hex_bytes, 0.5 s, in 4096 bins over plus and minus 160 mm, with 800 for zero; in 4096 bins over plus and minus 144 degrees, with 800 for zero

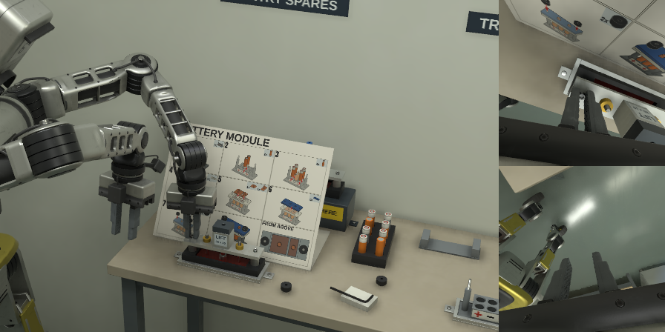R -244 882 1390, -8 98 -15, 88 0 -47, 32. L -113 1002 1578, 0 100 0, 98 0 -17, 9. Base. Camera 1078, 1 46 89, 100 -3 0

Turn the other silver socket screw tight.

800800800800800800B6980080B7F6801801B55FEE800800800
